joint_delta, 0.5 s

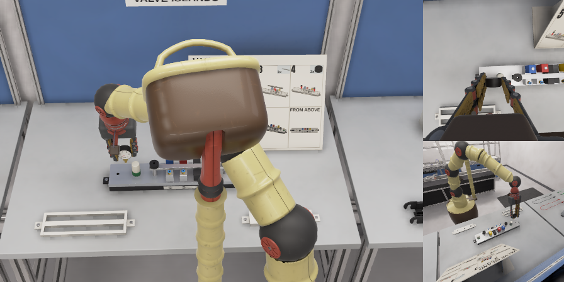R joints -40 10 27 80 -16 51 52, 574 376 143, 29 -3 -96, -6 -100 1, 38. Torso joints 124. Base. Camera -616 262 1386, 69 -8 -72, -10 -99 1

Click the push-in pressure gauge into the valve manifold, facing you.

R487552514471494465526494 B500500500
